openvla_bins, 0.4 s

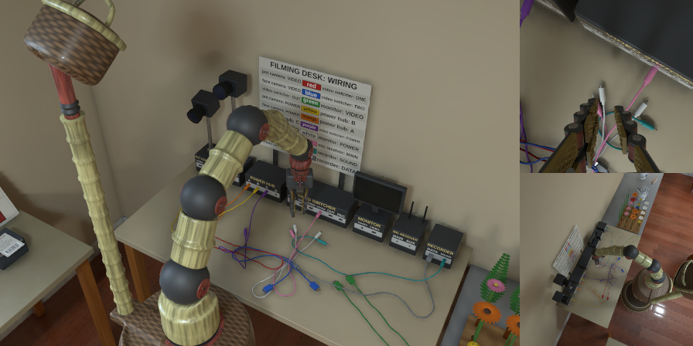R 141 134 1907, 2 78 63, 100 -1 -1, 24. Base. Camera 2271, -1 -78 -63

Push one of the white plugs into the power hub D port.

122 131 128 128 119 120 46 128 128 128
